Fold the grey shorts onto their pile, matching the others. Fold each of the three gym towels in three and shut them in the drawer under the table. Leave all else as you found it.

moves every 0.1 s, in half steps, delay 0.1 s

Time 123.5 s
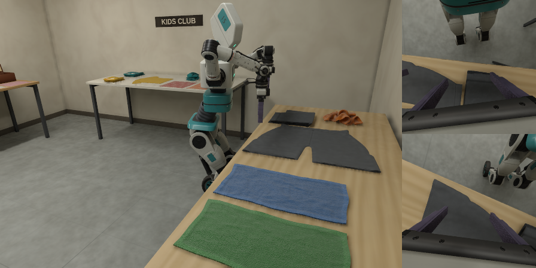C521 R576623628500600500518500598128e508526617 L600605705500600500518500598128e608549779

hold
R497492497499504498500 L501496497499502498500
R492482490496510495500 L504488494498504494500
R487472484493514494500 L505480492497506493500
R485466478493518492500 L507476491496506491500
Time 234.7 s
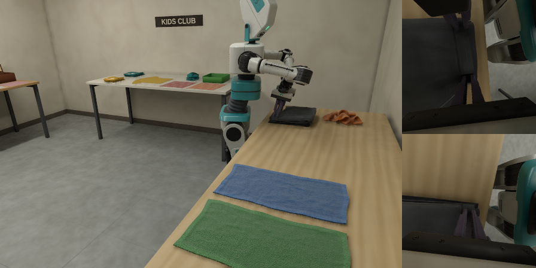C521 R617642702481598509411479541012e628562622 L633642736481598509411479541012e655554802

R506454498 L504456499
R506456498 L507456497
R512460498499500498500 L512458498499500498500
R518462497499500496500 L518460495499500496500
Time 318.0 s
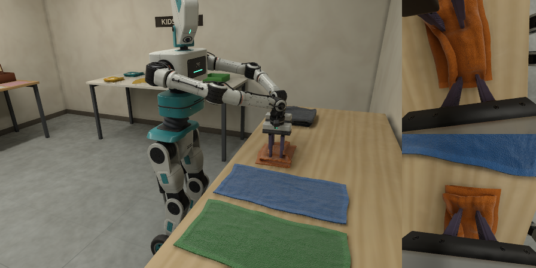C521 R584653565503600498410503543039e511567552 L595653602503600498410503543039e570563671

hold
R500506500500500500521 L501506502500500500521
R502506499 L502506499
R502506499501500502500 L504508499
hold
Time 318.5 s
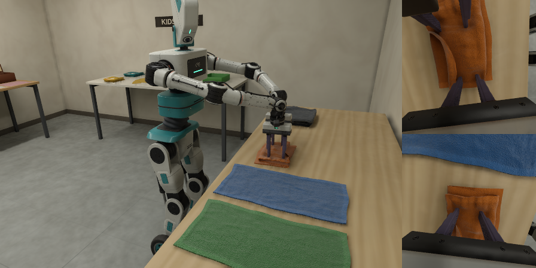C521 R585653564503600498410503543059e511567552 L596653602503600498410503543039e570563671

L503506501501500502500
hold
L498508501
L498508501502500499500
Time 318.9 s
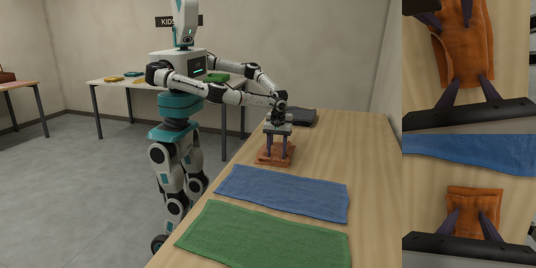C521 R585653564502600499410503542060e511567553 L596653601502600498410503543059e570563670

hold
hold
R500506500500500500520 L499506503501500502521
R502506499 L501508502
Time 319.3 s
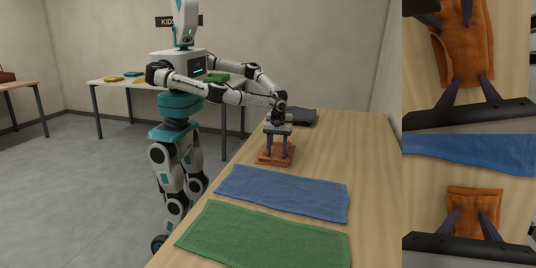C521 R585653564502600499410503542060e511567553 L596653601503600498410503543059e570563670

R503506497 L502508499
hold
hold
hold
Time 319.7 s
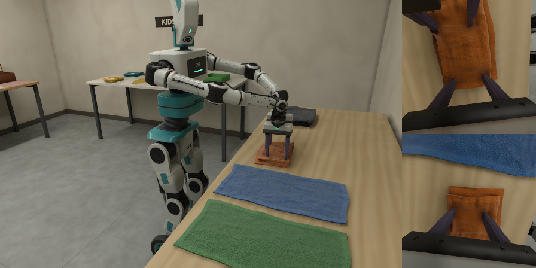C521 R585653564502600499410503542078e511567554 L597653601502600499409502542079e570563669

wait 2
R500498500501500502500 L498498501
R500490500 L498490501
R500480500 L498480501
R500470500 L500470500
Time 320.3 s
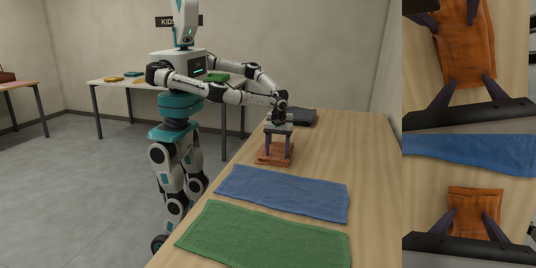C521 R585651564501600499409502542079e512566553 L596651601502600499410502543080e570562670

R500462500 L500462500
R500458500503500501500 L500458500501500502500
R497452499 L498452501
R492448497501500502500 L497448503
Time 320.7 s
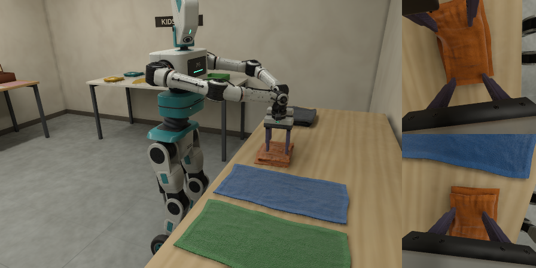C521 R585644564501600500409502542080e511563551 L596644601502600499409502542080e571558671

R483442494 L494442507
R473440491 L488440509501500502500
R464440486e479464450 L485440510
R457440484501500502500e472460449 L484440513
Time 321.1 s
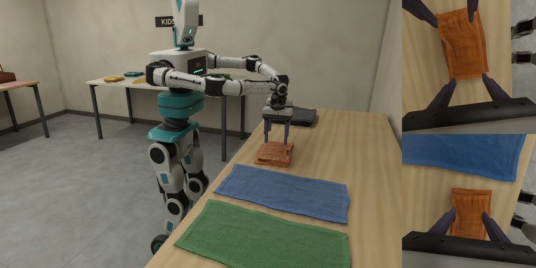C521 R580630562501600500409501542080e507555540 L595630603501600499410501543080e573550675

R452440482 L481440516
R452442482 L481442518501500502500
R454448481 L481448516
R457454484501500504500 L482454515
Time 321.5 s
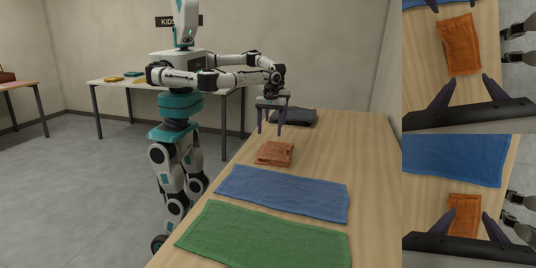C521 R572618559501600500409501542080e501549532 L591618606501600499410501543080e573545680

R463460487 L485460512503500501500
R470468488 L487468510
R480482493 L491482505
hold
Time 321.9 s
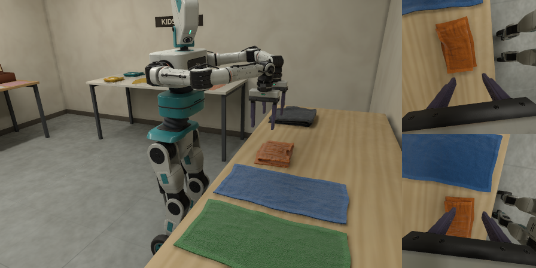C521 R563609556500600500409500543080e494545525 L587609609500600500409500542080e573541683

hold
hold
hold
B500500497
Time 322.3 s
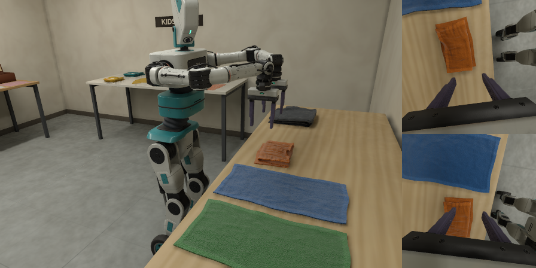C521 R562609556499600500409499542080e494545525 L587609609500600500409500542080e573541683

B500500491
B500500483
B500500476
L499500498 B500500469
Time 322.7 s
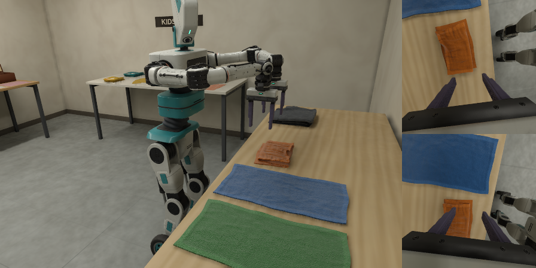C521 R559609552499600500411499546080e489545524 L586609604500600500411500546080e575541677

B500500463
R499500498 B500500457
L499500498 B500500452
B500500446
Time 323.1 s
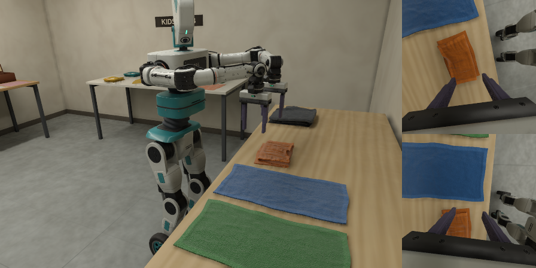C521 R550609542499600500416499554080e478545521 L582609592500600500416500554080e578541666

B500500441
B500500436
B500500431
R497500499 B500500427
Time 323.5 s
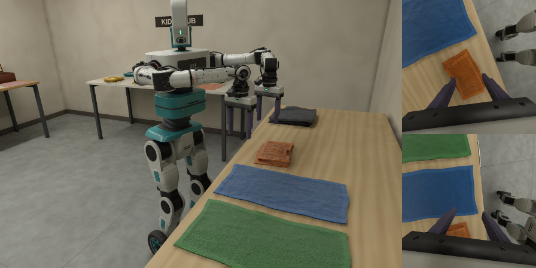C521 R528609526500600500429499570080e450545520 L569609567500600500429500570080e580541638

B500500424
B500500422
L499500498 B500500420
B500500418
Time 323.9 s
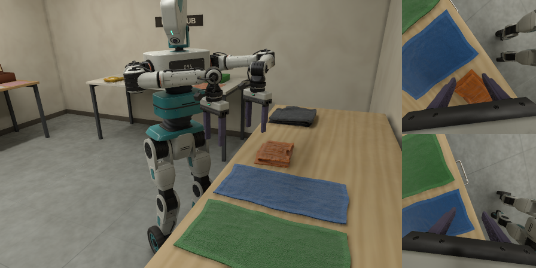C521 R503609514500600501445499583080e428545523 L552609546500600500445500583080e578541616

L498500501 B500500417
B500500416
B500500416
B500500417
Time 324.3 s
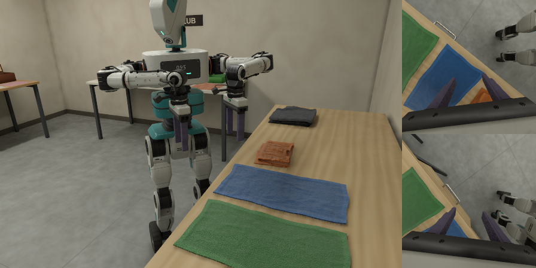C521 R465609506500600501470499595080e393545538 L521609524500600500470500596080e564541580

B500500418
B500500420
B500500422
B500500425
